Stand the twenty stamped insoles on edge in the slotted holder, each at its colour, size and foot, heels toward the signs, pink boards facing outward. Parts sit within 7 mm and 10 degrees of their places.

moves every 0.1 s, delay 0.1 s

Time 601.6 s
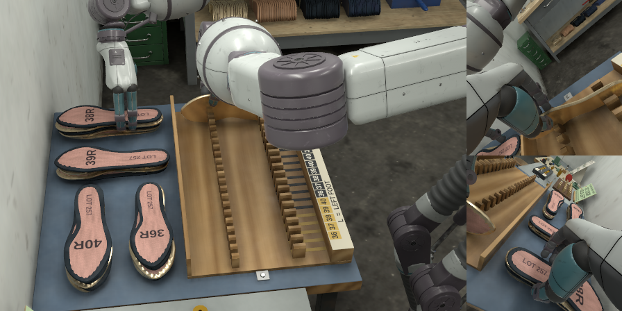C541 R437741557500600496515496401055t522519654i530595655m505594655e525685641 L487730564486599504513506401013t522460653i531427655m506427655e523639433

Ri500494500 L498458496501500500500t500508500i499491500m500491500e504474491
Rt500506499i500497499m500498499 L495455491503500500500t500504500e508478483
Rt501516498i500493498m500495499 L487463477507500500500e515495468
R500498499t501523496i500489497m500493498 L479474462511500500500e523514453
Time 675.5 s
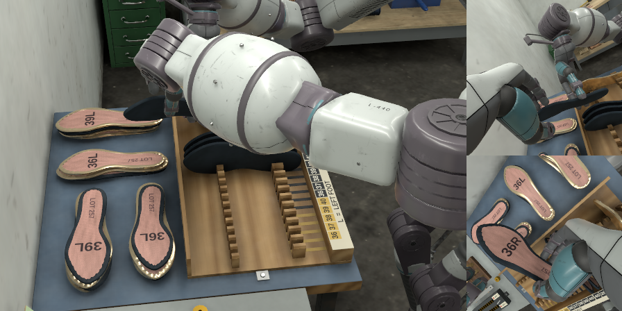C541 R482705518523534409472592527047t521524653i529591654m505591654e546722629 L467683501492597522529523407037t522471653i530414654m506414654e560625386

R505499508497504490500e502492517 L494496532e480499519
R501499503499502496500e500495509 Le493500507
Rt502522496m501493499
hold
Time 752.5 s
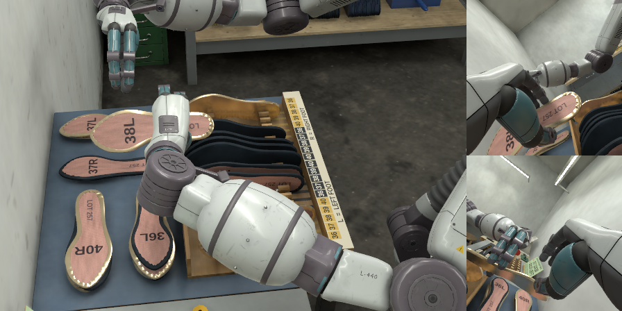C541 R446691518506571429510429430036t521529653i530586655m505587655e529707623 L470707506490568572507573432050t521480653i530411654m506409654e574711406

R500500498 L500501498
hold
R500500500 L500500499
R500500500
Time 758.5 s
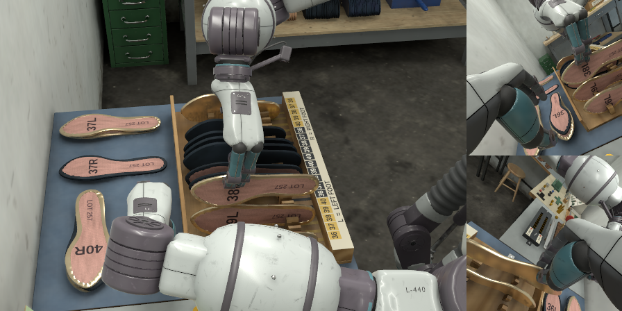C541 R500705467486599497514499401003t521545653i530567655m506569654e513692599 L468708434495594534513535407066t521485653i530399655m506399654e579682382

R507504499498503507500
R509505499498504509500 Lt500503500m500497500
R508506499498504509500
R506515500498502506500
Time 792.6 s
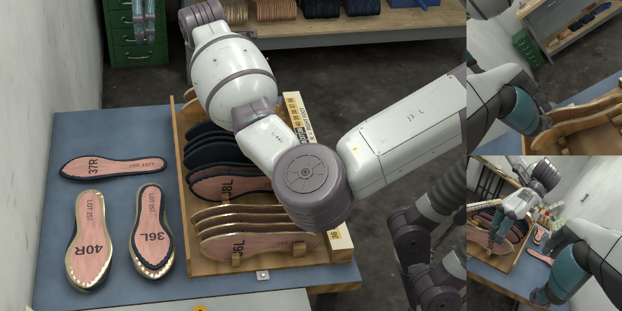C541 R446708594505594466512466407077t521510653i530606655m506607654e542676668 L485725570501600502516502401007t522458653i530431654m506431654e532688441

L500497500t500509500i500490500m500490500
L499484500t500511500i500488500m500488500
R499500496500501499500 L499469497t500510500i500488500m500488500
R496503479502507499500 L498464484501498499500
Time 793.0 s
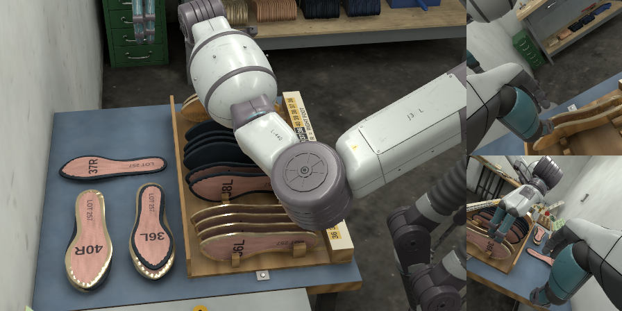C541 R446708594505594466512466407077t521510653i530606655m506607654e542676668 L485720570501600502515502401027t522467653i530420654m506419654e531687441

R493506460503514499500 L498469468501494499500t500502500
R492507448504518498500e500504499 L498481452502492499500e515492457
R492506445504519498500e498501497 L497488444503491499500e521495450
R491506446503520498500e495501495 L497494442503490499500
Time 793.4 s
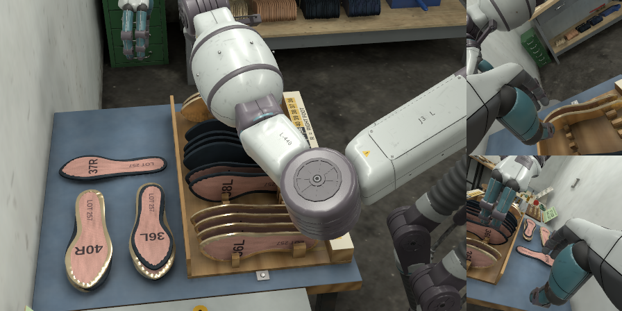C541 R444710578501595470493470405077t521510653i530606655m506607654e541678667 L485709556501600504524504403037t521471653i530414654m506414654e533682430

R491507447503520499500e492502492 L497494443502490499500
R491507448503519499500e489501489 L497495444501490499500
R491507447503519499500e485500485 L496493443502490499500
R491507446503519499500e482499481 L496494443502490499500
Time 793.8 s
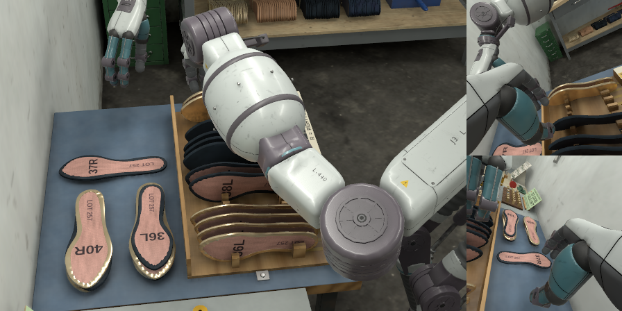C541 R440713556497597476466476409077t521510653i530606655m506607654e538678663 L484707532501600508537507408037t521471653i530414654m506414654e545681410

R491507445503519499500 L497494442502490499500
R490507446503519498500 L497495442502491499500
R490507447503519498500 L497495443502491499500
R490507446504519499500 L496494444502490499500
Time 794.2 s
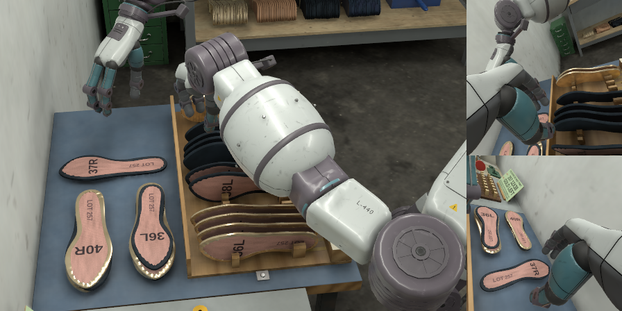C541 R437716535495598482442483420077t521510653i530606655m506607654e529678653 L483704508501599511550510414037t521471653i530414654m506414654e561678394

R490506446504519499500 L497494443502490498500
R490507446504520499500e474507452 L497494443502490499500e537486470
R490507446504520499500e475506448 L497494443502490499500e537485472
R490507446504519499500e476506443 L497493443502490499500e536485475
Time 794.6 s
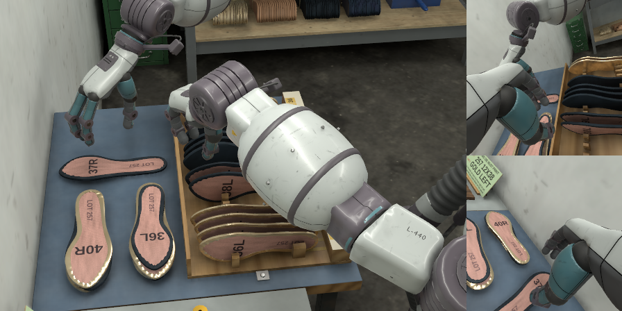C541 R433719513494599489422489438077t521510653i530606655m506607654e520681635 L482702485500599515562512422037t521471653i530414654m506414654e576674381

R490507447504519498500e478505439 L497494443502490499500e536486477
R489508447504519498500e480503435 L497494443502490499500e535485479
R489508447504519499500e483501432 L497494443502490499500
R491516453504517499500e489503437 L497494443502490499500
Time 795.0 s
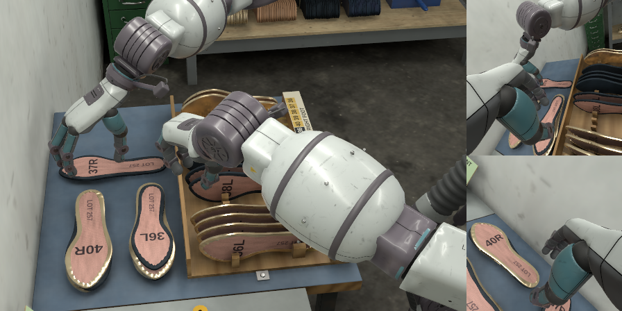C541 R430722492496600495408495461077t521510653i530606655m506607654e511683611 L482699461499598518573513433037t521471653i530414654m506414654e591668372

R493525462504514500500e495506447 L497495446502491499500
R496534479503508500500e501511467 L498496466502494500500
R498535492e505514486 L499498488
R499525501e505511498
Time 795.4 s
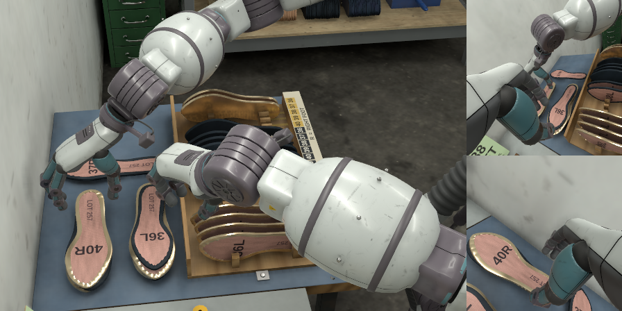C541 R428733478497600501403498476077t521510653i530606655m506607654e509685589 L482697443497598522579515441037t521471653i530414654m506414654e603663366

hold
R500499500
hold
hold
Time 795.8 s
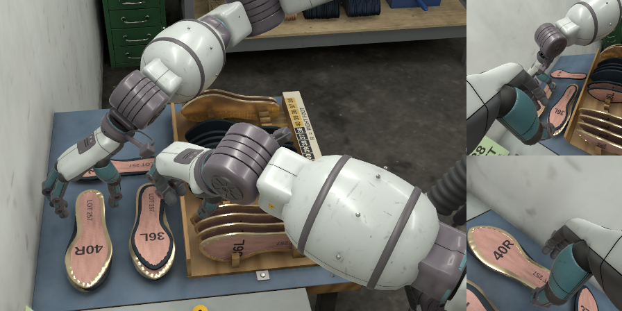C541 R428737479497600501403497476077t521510653i530606655m506607654e510688588 L481697444497598521579515441037t521471653i530414654m506414654e603663366

hold
R500511499499501500500t500503500i500498500m500497500
R500521498t500505500i500496500m500495500
R500523498m500495500
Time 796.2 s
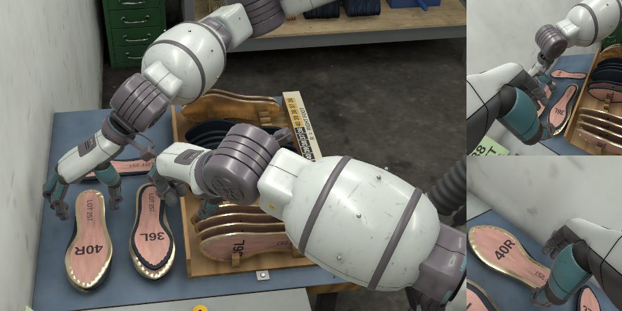C541 R428740479497600500403497476074t521511653i530605655m506605654e510688588 L481697444497598521579515441037t521471653i530414654m506414654e603663366

R499514499t500504500i500496500m500495500
R500506500t500504500i500496500m500495500
Ri500496500m500495500
Rt500504500i500500499m500495500
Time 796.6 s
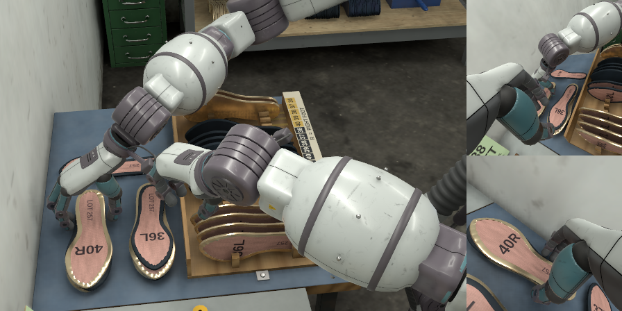C541 R428745478497600500403497476063t521516653i530601655m506599654e512692587 L481697444498598521579515441037t521471653i530414654m506414654e603663366

R500501500t500504500i500501500m500495500
Rt500504500m500495500
Rt500499500i500499500m499500500
Rt500507499i500494499m500498499
Rt501516498i500489499m500496499
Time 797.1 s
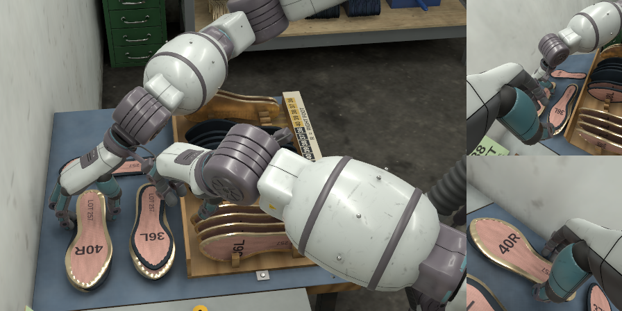C541 R428745478497600500403497476059t521518654i530601655m506595655e512692587 L481697444498598521579515441037t521471653i530414654m506414654e603663366

Rt501521497i500487499m500493499
R500498500m500492498
R500488500t501521496i500487498m500489498
R500475500e494487503
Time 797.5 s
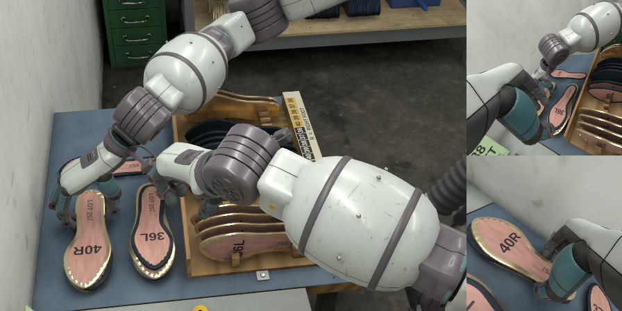C541 R428745478497600500403497476053t522522653i530596654m506595654e512692587 L481697444498598521579515441037t521471653i530414654m506414654e603663366

R499461500e492481504
R500453501500501500500e491479504
R505453504497503498500e494484509
R509458509493505496500e497491516
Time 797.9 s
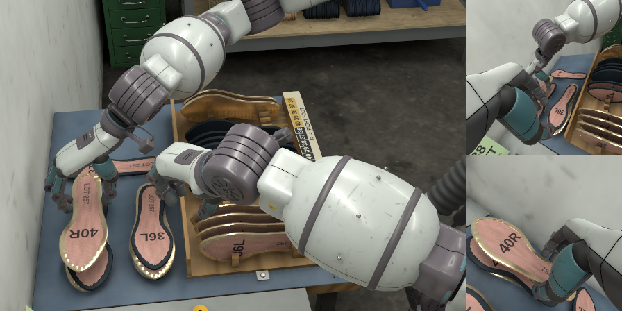C541 R428731478496600500403496477053t522521653i530595654m505594654e509685588 L481697444498598521579515441037t521471653i530414654m506414654e603663366

R513470514489508494500e503501523
R515482517486510493500
R517490518486510493500
R517493518486510493500
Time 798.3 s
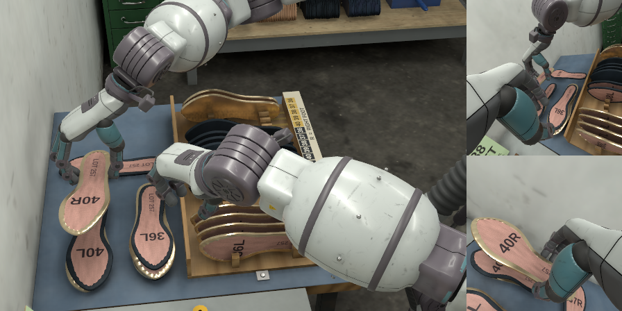C541 R433718483503599486401501487053t522521653i530595654m505594654e510685597 L481697444497598521579515441037t521471653i530414654m506414654e603663366

R517493517486510493500
R517494517485511492500
R518494517485511492500
R518495518486510492500e516516525
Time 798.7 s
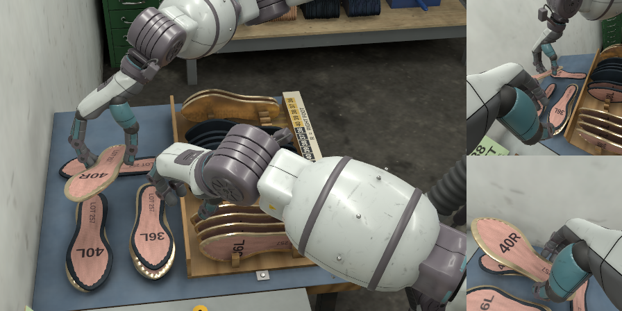C541 R440714489509593465401510501053t522521653i530595654m505594654e515693608 L481697444497598521579515441037t521471653i530414654m506414654e603663366

R518494517487510492500e516514523
R519494517487510491500e516515521
R519495517488510490500e517515520
R519496517488510489500e517515518 L500500502499501500500
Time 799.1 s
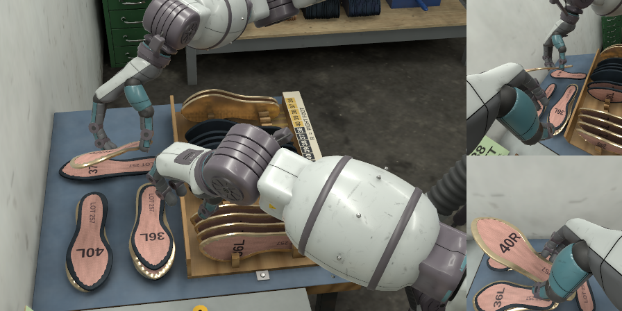C541 R448711496513583446404523513053t522521653i530595654m505594654e522699618 L481697444497598521579515441037t521471653i530414654m506414654e603663366

R519495517489510489500e517513517 L496493509499507502500
R520496517489510488500e517513516 L492489518500514504500
R519496518490510487500 L489485524500517506500
R518497517491510486500 L489485528499517506500
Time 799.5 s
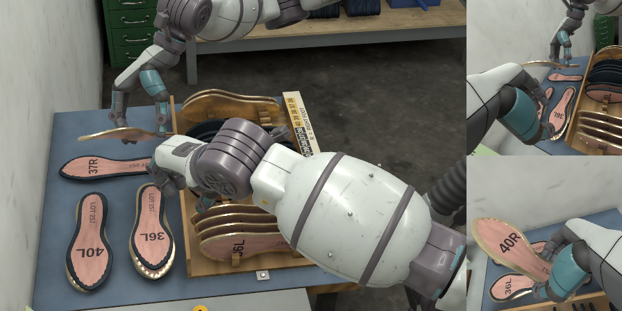C541 R456709503516571431411541522053t522521653i530595654m505594654e529705625 L480695447497598521573517434037t521471653i530414654m506414654e599664368

R519497517492509486500 L489485536499516505500
R519497517492509485500 L489487544500515505500
R519498517493508484500 L489489550500513504500e461508522
R519498516494507484500 L490491551500511503500e462506523
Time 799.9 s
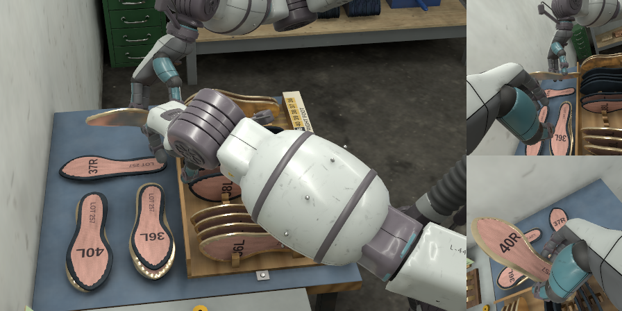C541 R464707510518558421425561528053t522521653i530595654m505594654e535710631 L475689461493598521554521419037t521471653i530414654m506414654e585669374

R518498516494507484500 L491492551500509503500e464505524
R518499516494507483500 L492494551500508503500e465506525
R518498515495506483500 L491494552500508503500e465505527
R519499515495506482500 L491494552500508503500e465504529
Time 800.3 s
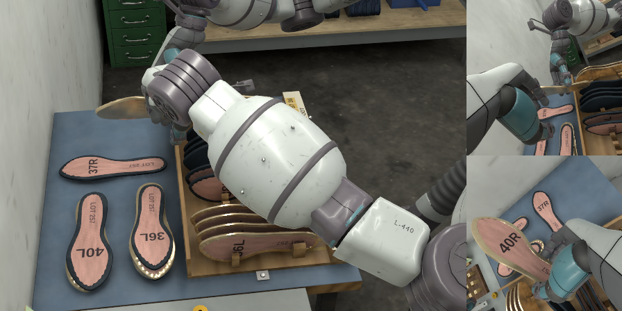C541 R471706516521547414445578529053t522521653i530595654m505594654e540713635 L470685483492597521541522412037t521471653i530414654m506414654e570671384

R518498516495507483500t500521496m501490497 L491492551500508503500e466502530
R519500516495506483500 L492494551500508503500e467502531
R519498516495506483500 L491493552500507503500
R517498514495506484500 L492493549500507503500
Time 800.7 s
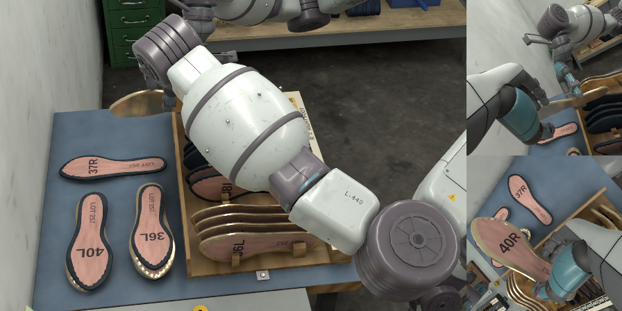C541 R479705523522535409469591528053t521521653i530595654m506594654e545715639 L466683504491597522529523407037t521471653i530414654m506414654e555672396

R511499509497504490500 L495496531
R504500503499501496500
L500500498
hold
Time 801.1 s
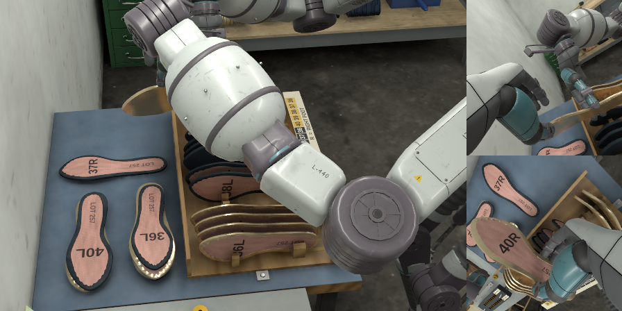C541 R484704527521528406485596525053t521521653i530595654m506594654e549717642 L463681518490597522523523405037t521471653i530414654m506414654e546673405

hold
hold
R499500502 L500500502
hold
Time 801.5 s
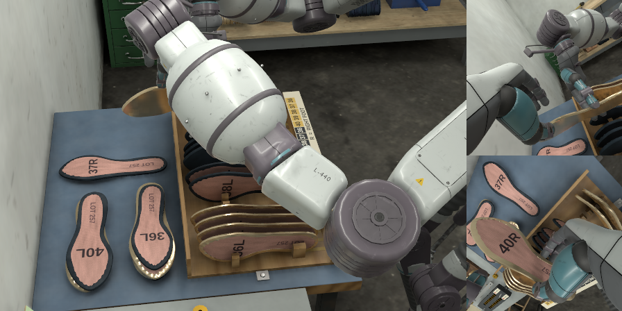C541 R484704527522528407485596525053t521521653i530595654m506594654e549717641 L463681517490597522523524406037t521471653i530414654m506414654e546673405

R500500501
R500500500 L500500500
hold
hold
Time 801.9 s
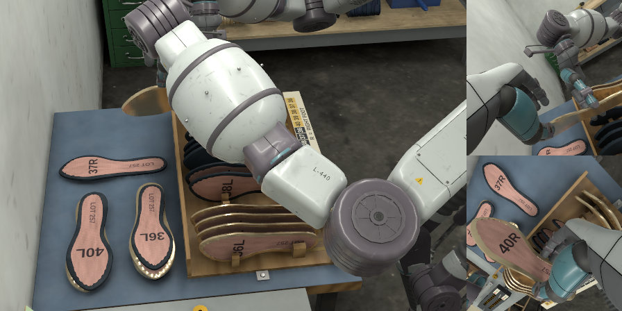C541 R483704527522528407485596525053t521521653i530595654m506594654e549717642 L463681517490597522523524406037t521471653i530414654m506414654e546673405

L500511502501501500500t500498500i499503500m500503500
L500522504501501501500t500496500i499504500m500504500
L499524505501501501500i500504500m499504500
L498517504t500497500i500504500m499504500
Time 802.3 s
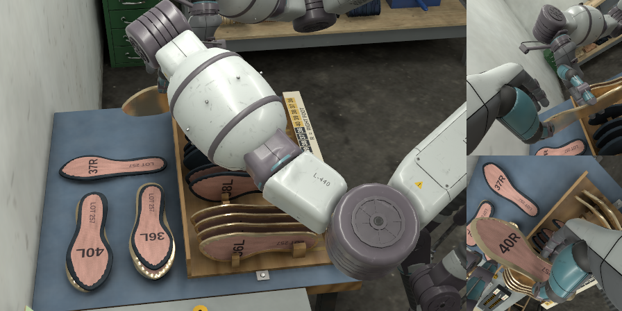C541 R484704527522528407485596525053t521521653i530595654m506594654e549717642 L463687519489597523522525406031t522468653i530417654m506417654e547676405

L499514504t500497500i500504500m500504500e501504501
L499512503i500504500m500504500
L500506502t500497500i500505500m500505500
Lt500497500i500505500m500504500
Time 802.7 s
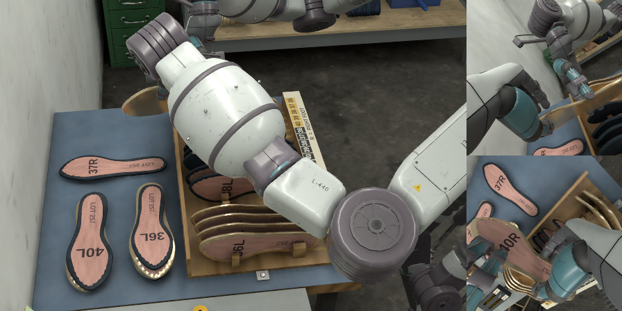C541 R483704527522528407485596525053t521521653i530595654m506594654e549717642 L463692520489597523522525406023t522465653i530422654m506422654e548678406

L500500500t500497500i500505500m500505500
Lt499497500i500505500m500505500
Lt499497500i500505500m500505500
Lt500497500i500505500m500505500
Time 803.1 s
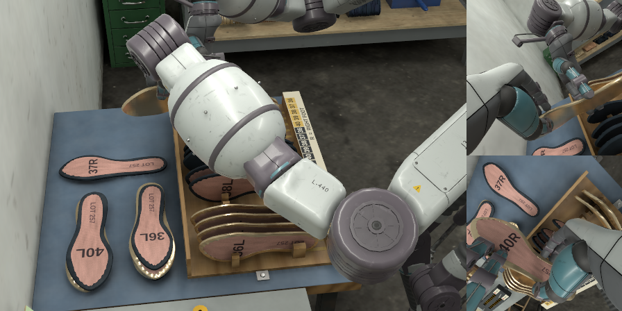C541 R483704527522528407485596525053t521521653i530595654m506594654e549717642 L463692520489597524522525406013t521462653i530428655m506428654e548678406

Lt500496500i500505500m500505500
Li500505500m500505500
Lt500496501i500501500m500504500
L500500499t500495499i500504498m500501499
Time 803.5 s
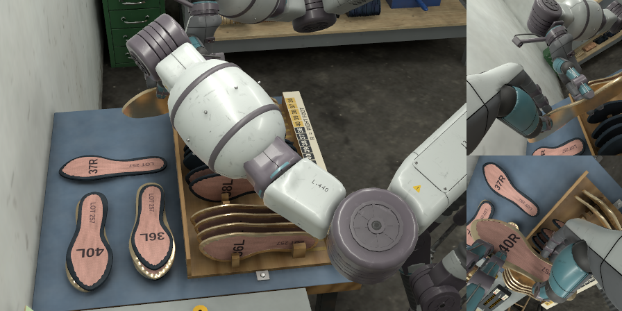C541 R483704527522528407485596525053t521521653i530595654m506594654e549717642 L463692520489597524522525406005t521459653i530433655m506433655e548678406

Lt501489497i500508497m500502498
Lt502485494i499511495m501504497
hold
Lt501484495i499513496m501507498
Rt500511499i500494500m500495499 Lm500506498
Rt499500500i500499500m500499500
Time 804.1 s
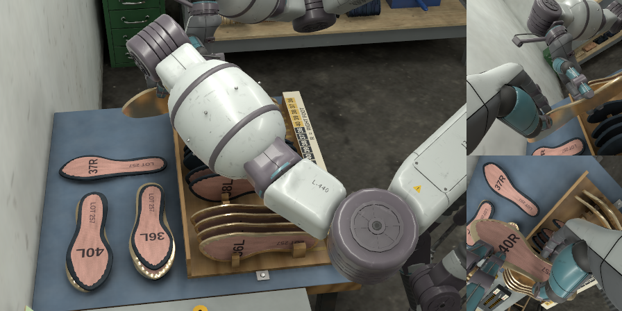C541 R483704527522528407485596525053t521521653i530595654m506594654e549717642 L463692520489597524522525406003t521457652i529434654m506434654e548678406

Rt500499500i500501500m500501500
hold
R499498508t500500499i500501500m500501500 L500500500
R496494521t500499500i500501500m500501500
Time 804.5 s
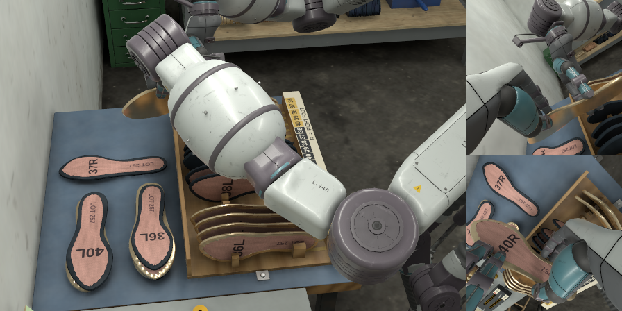C541 R483704527522528407485596525057t521519653i530597654m506596654e549717642 L463692520489597524522525406003t521458653i529435655m506435654e548678406

R497491535500501500500t500495500i500505500m500505500
R502491543t500494500i500506500m500507500
R511494545499501500500i500504500m500505500 L508502508498501500500
R521498543499501500500 L520507520496502501500
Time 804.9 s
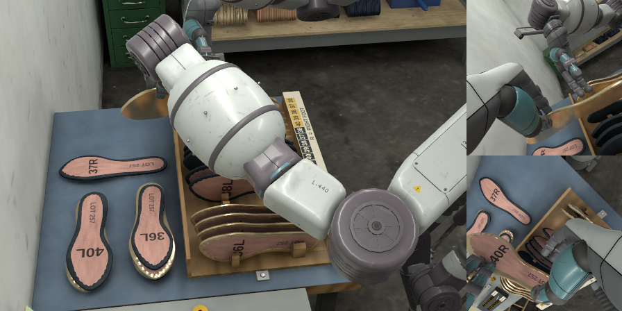C541 R483701542521528406485596525067t521515653i530602654m506601654e553713650 L463692520489597523522525406003t521458653i529435655m506434654e548678406

R529501540500502500500 L530510531493502502500
R532502539500502500500 L533511534492502503500
R532503539499502499500 L533511534492503503500
R532503539 L533513533492503502500e488496514
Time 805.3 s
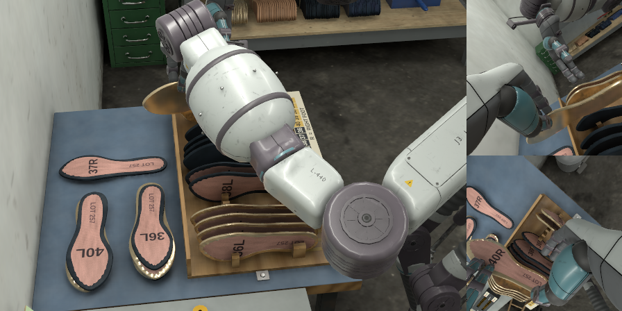C541 R494701559518527405486596525069t521513653i530603654m506602654e568710665 L474697532487598514518517403003t521458653i529435655m506434654e545678409

R532503538499501499500 L532512534492503502500
R532503538500502500500e551486528 L532511533492502502500
R531503538500502500500e551491521 L526509526494502501500
R531502537e550501511 L513504513
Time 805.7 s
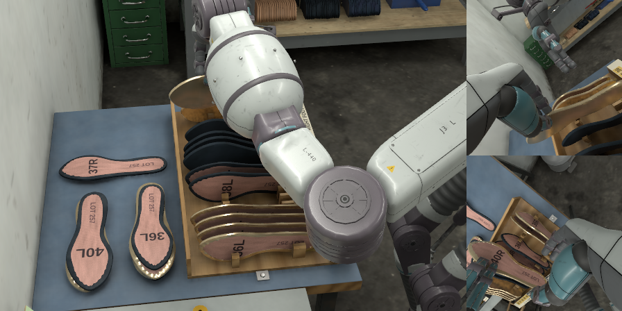C541 R506703575514526405487596525069t521513653i530603654m506602654e588704680 L487702545484599503514506401003t521457653i529435655m506434654e540677416

R525502529499501499500e540504504 L503501503
R513502514
R502501503
hold
